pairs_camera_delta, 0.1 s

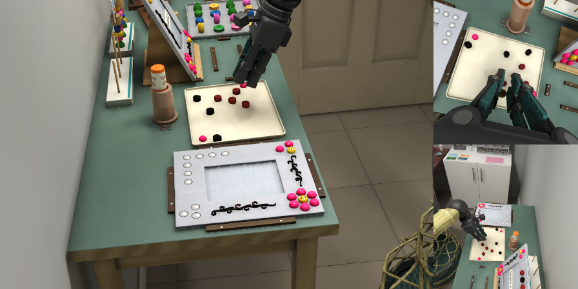R 66 -153 1241, -36 78 52, -8 -58 81, 15. Camera 1510, -6 -81 -58

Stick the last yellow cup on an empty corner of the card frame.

position x=-16 y=+28 z=-41 rotation rx=-0.2 ry=-2.0 rz=-1.4 grip=-2
